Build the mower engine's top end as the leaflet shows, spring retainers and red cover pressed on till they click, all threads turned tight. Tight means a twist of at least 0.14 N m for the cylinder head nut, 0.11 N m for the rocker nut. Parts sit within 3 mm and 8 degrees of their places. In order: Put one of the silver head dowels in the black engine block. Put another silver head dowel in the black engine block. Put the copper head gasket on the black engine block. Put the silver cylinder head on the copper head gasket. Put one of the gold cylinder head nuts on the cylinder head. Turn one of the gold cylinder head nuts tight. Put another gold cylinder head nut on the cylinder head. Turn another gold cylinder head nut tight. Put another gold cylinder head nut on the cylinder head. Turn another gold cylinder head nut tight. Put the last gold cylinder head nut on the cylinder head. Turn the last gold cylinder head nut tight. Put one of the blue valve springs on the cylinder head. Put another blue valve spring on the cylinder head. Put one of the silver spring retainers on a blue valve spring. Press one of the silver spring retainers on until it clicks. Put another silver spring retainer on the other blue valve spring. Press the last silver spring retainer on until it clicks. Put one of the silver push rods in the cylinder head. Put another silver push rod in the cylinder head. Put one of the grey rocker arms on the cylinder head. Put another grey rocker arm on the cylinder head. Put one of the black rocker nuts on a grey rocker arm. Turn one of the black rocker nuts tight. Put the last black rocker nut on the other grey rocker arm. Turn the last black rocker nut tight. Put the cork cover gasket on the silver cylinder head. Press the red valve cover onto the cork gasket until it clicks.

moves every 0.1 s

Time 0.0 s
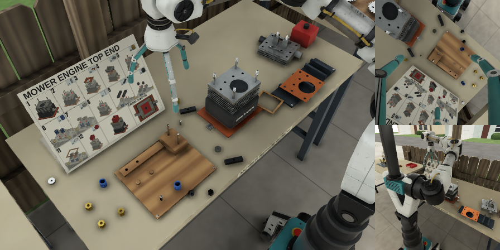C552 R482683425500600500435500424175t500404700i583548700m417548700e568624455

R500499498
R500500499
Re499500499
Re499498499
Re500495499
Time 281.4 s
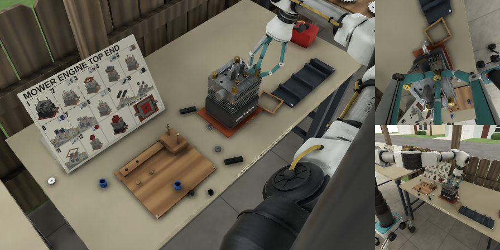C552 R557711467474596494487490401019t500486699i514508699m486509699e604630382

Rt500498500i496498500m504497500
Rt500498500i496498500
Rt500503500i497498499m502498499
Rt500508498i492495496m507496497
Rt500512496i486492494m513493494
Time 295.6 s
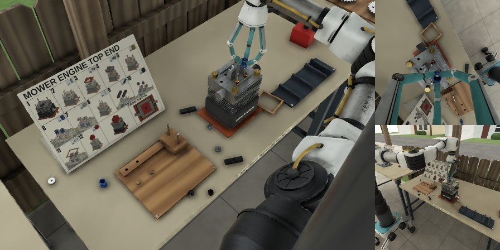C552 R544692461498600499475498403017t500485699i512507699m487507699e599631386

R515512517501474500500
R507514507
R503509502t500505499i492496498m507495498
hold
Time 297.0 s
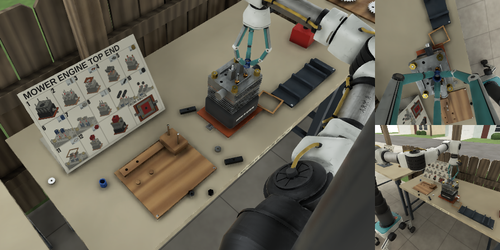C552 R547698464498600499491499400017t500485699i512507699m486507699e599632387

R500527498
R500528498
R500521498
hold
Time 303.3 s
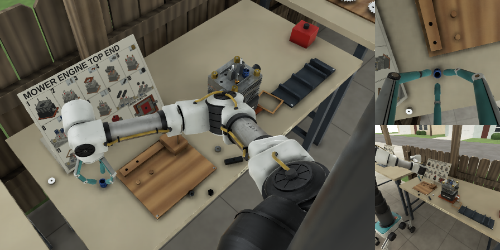C552 R430750388500600500500500400034t500476699i520511699m480512699e522677392

R499519499
R500510498500500500500
hold
hold
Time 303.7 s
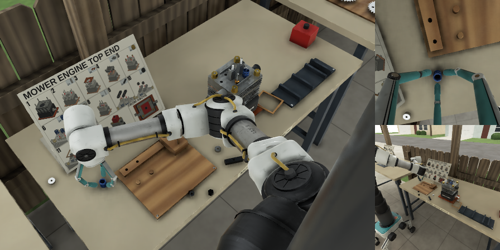C552 R430754388500600500500500400034t500476699i520511699m480512699e522679391

hold
Rt500505500i496498500m504498500
Rt500510500i492495500
Rt500505500i496498500m504498500
Rt500505500i496498500m504498500
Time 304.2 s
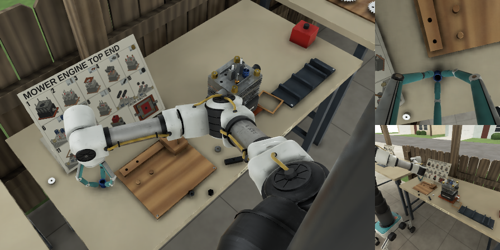C552 R430754388500600500500500400021t500484699i514508699m484510699e522679391

Ri498499500m504498500
Rt500501500i500499500m500499500
Rt500504498i495497498m505497498
Rt500508497i490494496m510494496
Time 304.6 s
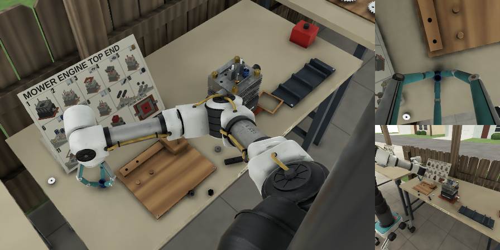C552 R430754388500600500500500400018t500485699i513508699m486508699e522679391

R501493499t500509497i488494496m512493496
R500483499i489494496m511493496
R500478499
R500482499m511494496
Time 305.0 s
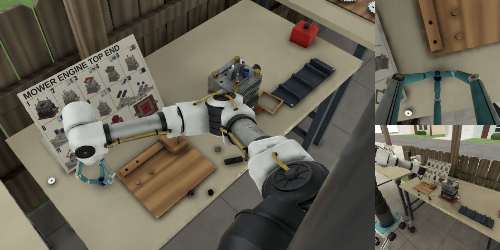C552 R430750388500600500500500400017t500486699i512507699m486508699e522678391

hold
hold
hold
hold
R513491506500509500500
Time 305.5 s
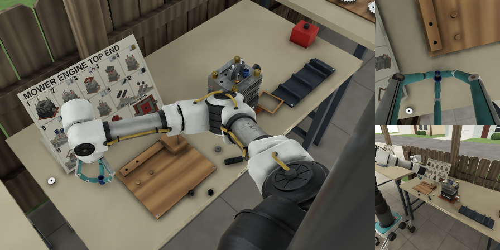C552 R430748388500600500500500400017t500486699i513507699m486508699e522677392

R527484515500519500500
R545474527500531500500
R557468534500538500500
R564464538501543500500
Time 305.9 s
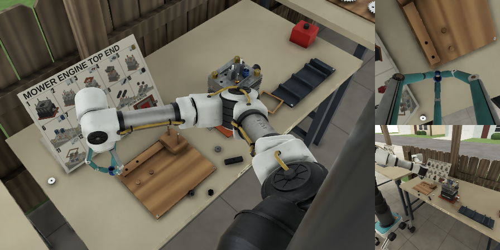C552 R441742395500600500474500403017t500486699i513507699m486508699e533675395

R566463539501545500500
R567462540501546499500e563472509
R567462540500546499500
R567461540500546499500
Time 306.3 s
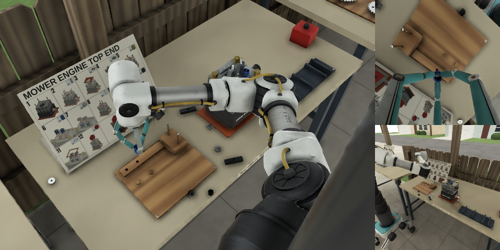C552 R461731408500600501432501427017t500486699i513507699m486508699e553667398

R567461540500546500500
R567461540500546500500
R567461540500546500500
R567461540500546500500
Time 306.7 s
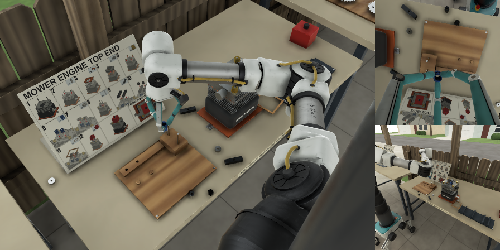C552 R482720421500600501405500468017t500486699i513507699m486508699e571657398

R567461540501546500500
R567461540501546500500
R567461540501546500500
R567461540500546500500
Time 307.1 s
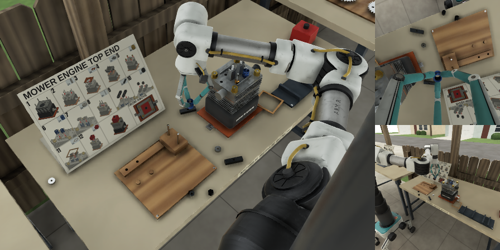C552 R503708434500600502402500518017t500486699i513507699m486508699e586645394

R568461540500546500500
R568461540501546500500
R567462539501545500500
R562468536501542500500
